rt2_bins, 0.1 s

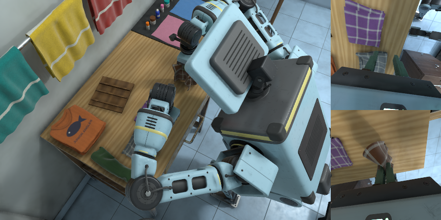R 469 -79 924, 0 -1 -100, 3 -100 1, 4. L 419 200 914, 1 0 -100, -100 0 -1, 42. Base. Camera 180 563 1811, 26 -40 -88, -86 -51 -2

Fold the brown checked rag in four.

0 128 128 128 128 128 128 245 128 128 128 128 128 128 157 128 128 128
